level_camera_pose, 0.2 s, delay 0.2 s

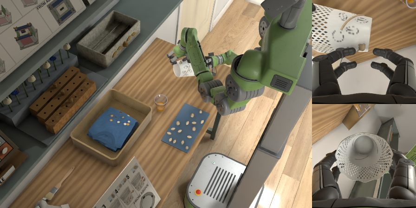R 273 1445 1433, -89 -14 -43, 42 -59 -69, 112, tips 18 -65 147, 18 64 147, -18 64 147, -18 -62 147. L 167 1376 1408, -13 94 30, -90 1 -44, 36, tips 18 26 131, 18 -26 130, -18 -25 130, -18 25 130. Base. Camera 1606, 2 78 62, 100 -3 0
R568861608411486457542441431112t500500500i500500500m500500500r500500500 L542844602487594530410501456036t500500500i500500500m500500500r500500500 B500500500

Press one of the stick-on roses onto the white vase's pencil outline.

R568861608411486457542441431097t499530503i501457501m501461501r501536501 L543838595486595530411501454041t500502500i500497500m500497500r500503500
